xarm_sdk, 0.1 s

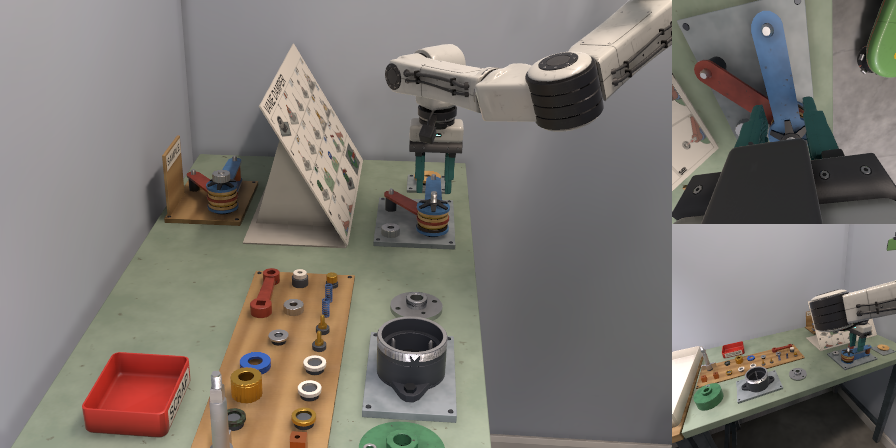R 709 113 946, 0 0 -100, -96 -27 0, 41. Base. Camera 326 1598 1603, 33 -84 -44, -93 -36 0
arm.set_servo_cartesian([709.3, 112.6, 946.5, 179.8, -0.1, -74.5])
arm.set_gripper_position(373)
base.move(0.0, 0.0, 0.0)

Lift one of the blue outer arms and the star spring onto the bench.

arm.set_servo_cartesian([709.0, 112.9, 933.9, 179.9, -0.1, -74.5])
